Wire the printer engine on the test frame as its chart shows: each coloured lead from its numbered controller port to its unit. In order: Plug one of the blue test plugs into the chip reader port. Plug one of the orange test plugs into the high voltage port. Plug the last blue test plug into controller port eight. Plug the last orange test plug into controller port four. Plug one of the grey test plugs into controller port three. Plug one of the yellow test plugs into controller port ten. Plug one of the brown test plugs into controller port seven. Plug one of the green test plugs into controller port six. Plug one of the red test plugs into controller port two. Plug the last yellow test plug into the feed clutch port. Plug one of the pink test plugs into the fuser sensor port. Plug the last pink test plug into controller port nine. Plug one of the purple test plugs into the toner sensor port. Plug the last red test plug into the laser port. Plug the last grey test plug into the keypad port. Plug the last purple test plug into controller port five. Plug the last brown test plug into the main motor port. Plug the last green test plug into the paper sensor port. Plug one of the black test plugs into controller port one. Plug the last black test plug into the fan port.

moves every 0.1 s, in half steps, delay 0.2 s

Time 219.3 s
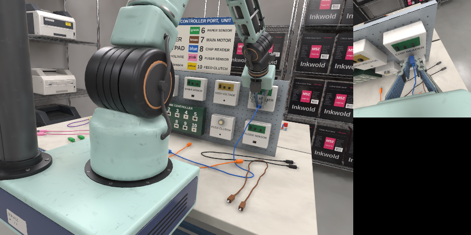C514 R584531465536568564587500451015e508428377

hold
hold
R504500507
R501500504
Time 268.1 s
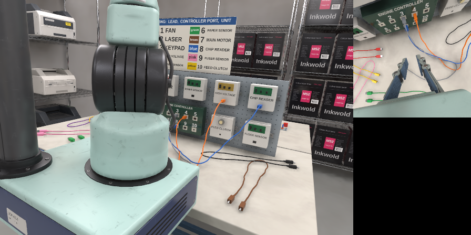C514 R482546478521591537588500452030e476428385

B500520500
B500524500
B500527500
B501530500
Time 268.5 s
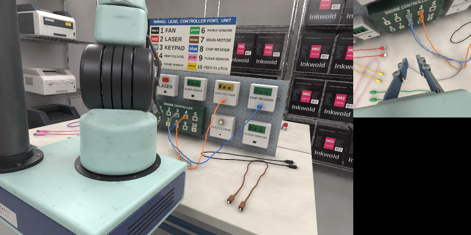C514 R475546482521591537588500452030e469428389

B501532500
B500533500
B500535500
B500536500
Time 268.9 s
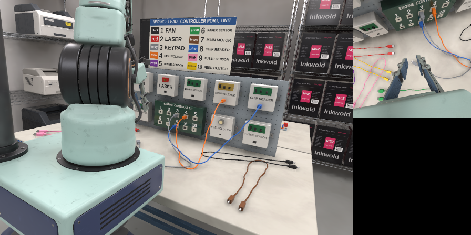C514 R464546489521591537588500452030e457428396

B500538500
B500537500
B500537500
B500537500
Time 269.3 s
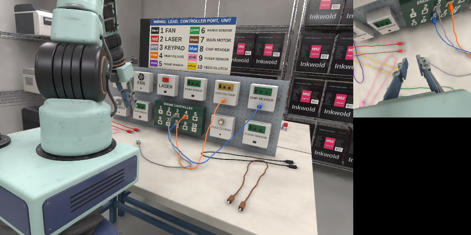C514 R449546497521591537588500452030e442428404

B500536500
B501534500
B501532500
B500530501
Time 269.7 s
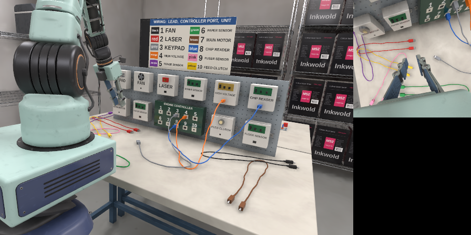C514 R435546505521590537588500452030e428428413

B500528501
B500524500
B500521499
B500518500
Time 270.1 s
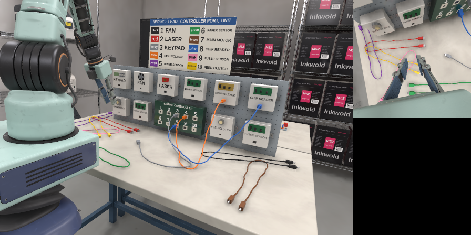C514 R424546512521590537588500452030e418428419

B500514500
B500509500
B500505500
hold
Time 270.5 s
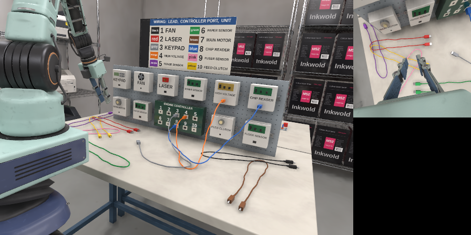C514 R418546516521591537588500452030e412428422

hold
hold
hold
hold
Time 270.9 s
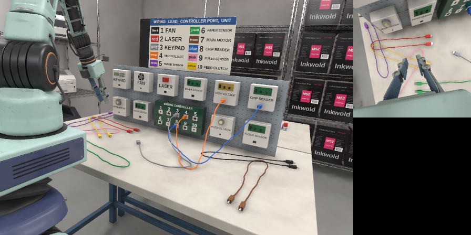C514 R417546516521590537588500452030e412428422

R503508497502512499495
R508516494503524497500
R508520494506538495500
R510522495506552493500
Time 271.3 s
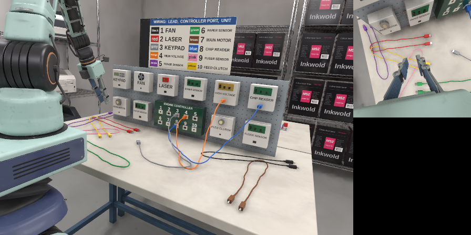C514 R418548515525590536583500444025e409429423

R508520494507558492500
R509520492507558492500e445534532
R509520492507558492500e446540534
R509520492505558491500e462544543
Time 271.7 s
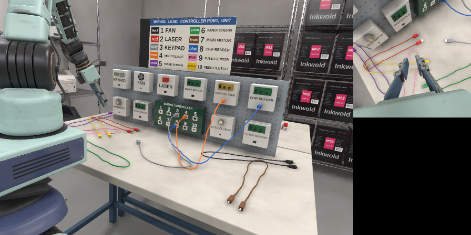C514 R420553514542587526553500415025e398435429

R509520492503558490500e481546551
R509520492501558490500e496550555
R509522492501558488500e506558558
R506522493501556490500e518560559
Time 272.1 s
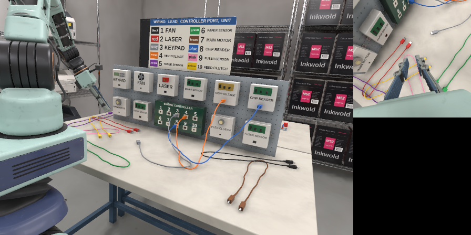C514 R422557512556583505510500401025e393445440

R507520492499558489500e532564561
R507520492496558491500e540570562
R507522492496558491500e547576560
R507522492496558491500e551582554
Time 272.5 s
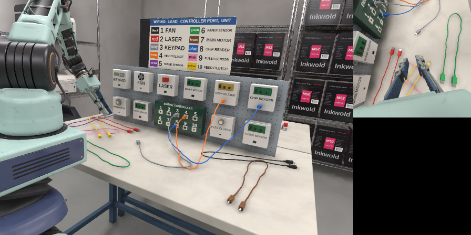C514 R423562510559578479467500406025e399459453

R509522492496556493500e540586549
R509522492493556494500e532590541
R505520491493554494500e534590535
R505522491493548494500e534586527
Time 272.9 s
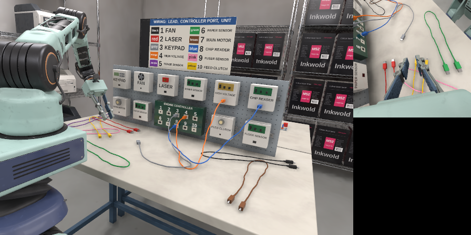C514 R424566508548574452429500429025e408478464

R507524492495532496500e525562514
R509524492498516499500e519532507
R506516495e516512503
R502510499
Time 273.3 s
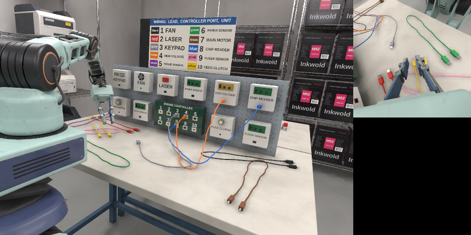C514 R426572506535571439413500450025e414491468

hold
hold
hold
hold
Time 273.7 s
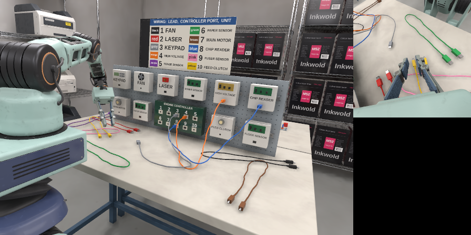C514 R426573506535571439413500450025e415492468

hold
R502500499
hold
R502500501
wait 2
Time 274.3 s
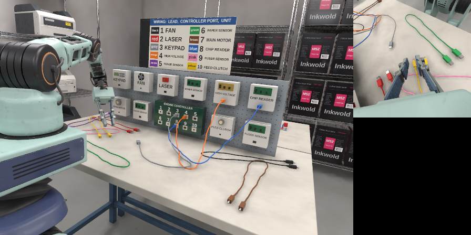C514 R427573506535571439413500450025e416492468

R500510500
R498524499
R498538501
R499546502
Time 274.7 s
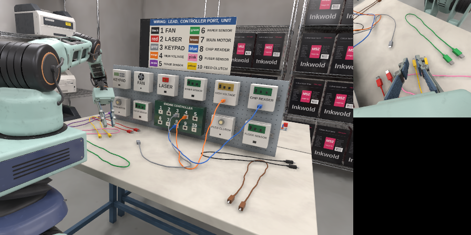C514 R427575506535571439413500450025e416494468

R500538500
R500526500501500498500
R500512500
hold
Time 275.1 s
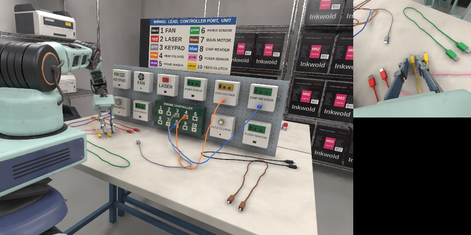C514 R426583506535571439413500450025e415500469

hold
R500498500500500500475
hold
hold
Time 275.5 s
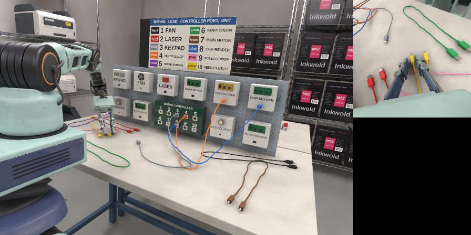C514 R427584506535571439413500450025e415501469

hold
hold
hold
R500498500
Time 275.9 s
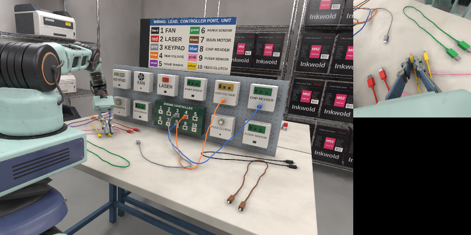C514 R427584506535571439413500450011e415501469

R502484499
R507464496
R512434493500494500500
R517410490500486500500
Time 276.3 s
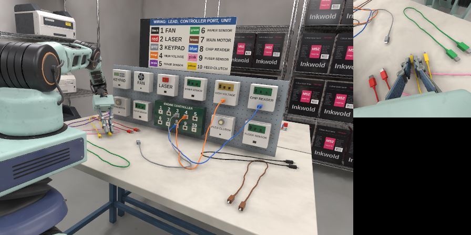C514 R427580506536571439413501450011e416496469

R522398490498468499500
R527396487498452501500
R542402479498444499500e498366441
R561418468499442498500
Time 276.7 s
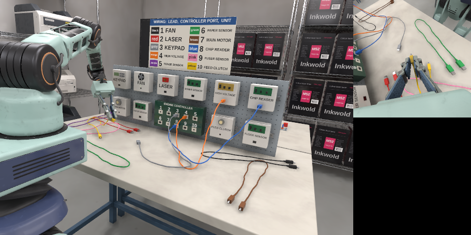C514 R432559504549571448427500431011e417472462

R579452456498442499500
R591484452499442502500
R597508447500442506500
R595520446500442508500
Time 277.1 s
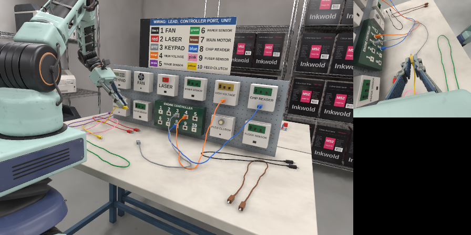C514 R449547495567570475464501407011e422446445

R592524448499442510500
R592524448499442512500
R593522446499442512500
R590522447499442512500
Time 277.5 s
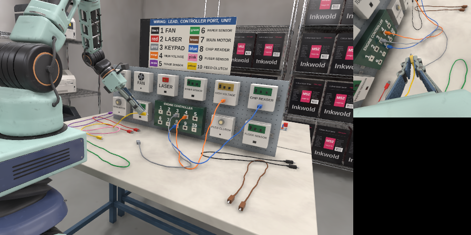C514 R470552484566575506509500400011e430431426

R577522456498448508500
R567520463499456504500
R562518472499458502500e552496463
R567520486500458500500e578508467
